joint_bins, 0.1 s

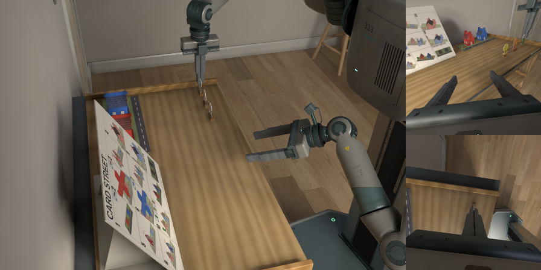R joints 66 89 -79 119 83 -79 -49, 409 -530 75, 0 0 -100, -98 17 0, 1. L joints 23 18 -79 137 -19 -76 -133, 410 -117 69, 69 -59 -42, -64 -76 0, 100. Torso joints 741. Base. Camera 957 751 908, -31 -72 -62, -92 40 0

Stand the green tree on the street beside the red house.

130 127 130 128 130 124 129 0 128 128 128 128 128 128 128 198 128 128 128 128
